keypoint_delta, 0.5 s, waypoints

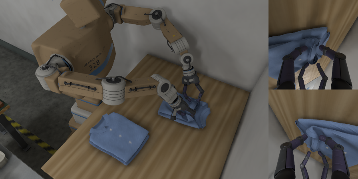R 259 897 633, 54 84 8, -75 44 49, 33, tips 0 -25 146, 0 25 146. L 312 897 735, 26 86 -45, 82 -44 -37, 33, tips 0 25 146, 0 -25 146. Base. Camera 1744, -1 74 67, 100 2 0

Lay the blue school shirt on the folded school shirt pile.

R531510487533456478554473470t500500500i500500500 L529511484537455481555472466t500500500i500500500 B500500500
